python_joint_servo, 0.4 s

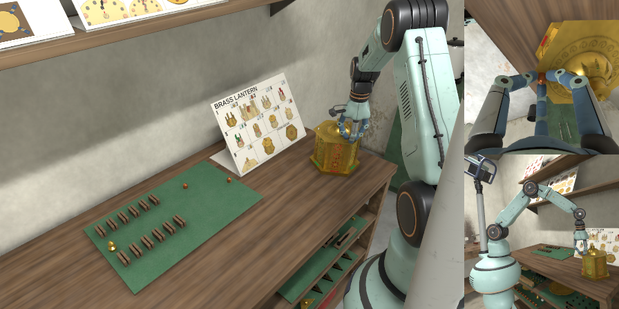R joints 49 39 89 5 49 7, 366 -421 966, 0 0 -100, 52 -86 0, 16, tips 0 -16 147, 15 8 146, -14 8 147. Torso joints 312. Base. Camera -62 533 1587, 61 -55 -57, -69 -72 -5
arm.servo_j([0.847, 0.673, 1.552, 0.082, 0.857, 0.128])
arm.gripper.move(0.016)
arm.move_thumb(0.000, -0.016, 0.147)
arm.move_index(0.015, 0.008, 0.146)
arm.move_middle(-0.014, 0.008, 0.147)
torso.move(0.312)
base.move(0.000, 0.000, 0.000)

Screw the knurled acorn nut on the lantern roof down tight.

arm.servo_j([0.848, 0.672, 1.554, 0.083, 0.856, -0.057])
arm.gripper.move(0.000)
arm.move_thumb(0.000, -0.002, 0.140)
arm.move_index(-0.001, 0.000, 0.137)
arm.move_middle(0.003, -0.002, 0.137)
